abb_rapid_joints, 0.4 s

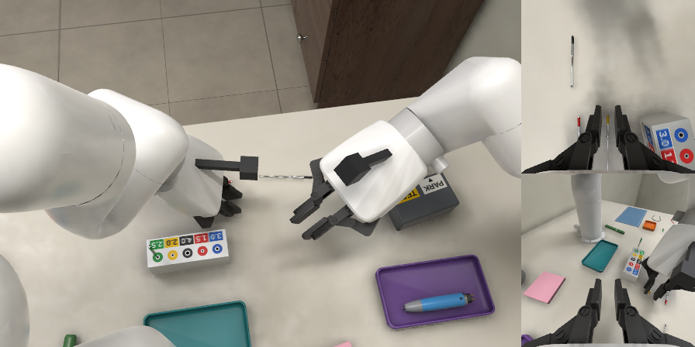R joints 9 13 29 134 76 60 -144, 297 82 145, -46 78 -43, 85 52 4, 18. L joints -18 1 28 154 56 36 -136, 372 202 39, -5 -50 -87, -100 10 0, 18. Camera 77 166 768, 42 -2 -91, -5 -100 0
T_ROB_R: MoveAbsJ [8.7,13.1,29.0,134.2,76.0,60.4,-143.6], vmax, fine, tool0;
T_ROB_R: g_MoveTo 18.0;
T_ROB_L: MoveAbsJ [-18.3,1.4,28.2,154.5,56.4,36.0,-135.6], vmax, fine, tool0;
T_ROB_L: g_MoveTo 18.0;

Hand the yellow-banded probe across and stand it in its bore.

T_ROB_L: MoveAbsJ [-17.6,3.8,28.7,154.3,58.4,33.5,-137.3], vmax, fine, tool0;
